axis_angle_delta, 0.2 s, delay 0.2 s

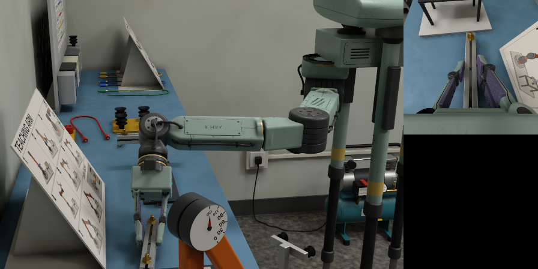R 772 520 888, 11 76 -64, 99 -14 0, 25. Base. Camera 837 1567 1452, -15 -94 -32, -99 16 1

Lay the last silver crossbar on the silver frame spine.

position: 0.0 0.0 5.0; gripper: 1.3
base: 0.0 0.0 0.0
